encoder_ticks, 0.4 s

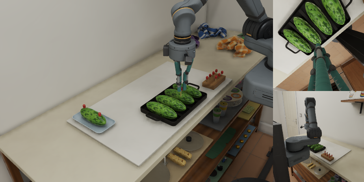R joints 24 -87 28 104 -16 57 47, 366 255 136, 0 -1 -100, 3 -100 1, 10. Torso joints 805. Base. Camera -146 1034 671, 61 -61 -51, -73 -68 -6
2325,1053,2365,3230,1871,2697,2577,10,805,0,0,2048

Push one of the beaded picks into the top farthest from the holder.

2274,1055,2464,3083,1848,2744,2616,6,809,0,0,2048
